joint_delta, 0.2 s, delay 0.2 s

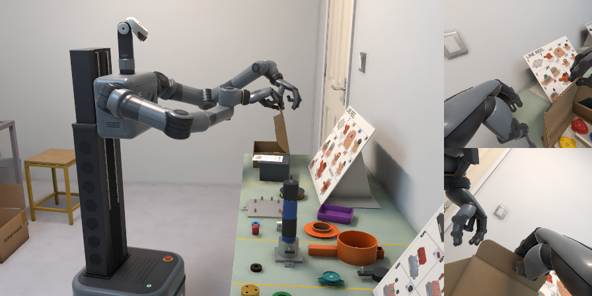R joints 71 29 -71 97 -8 -61 96, 657 139 245, 67 32 -67, 68 10 73, 0, tips 17 43 122, 24 57 125, 6 55 125, -13 42 57. L joints 44 53 -10 91 70 -74 21, 687 287 220, 7 -36 -93, -98 15 -13, 33, tips 16 -22 123, 26 -72 125, 6 -72 125, -13 -40 66. Torso joints 540. Base. Camera 868 -1695 582, -23 93 -27, 97 24 0

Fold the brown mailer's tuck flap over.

R476493484483426514537500t500497501i500501500m500500500r500499500 L503500499496500500499501t500500500i500499500m500500500r500500499 B500500500
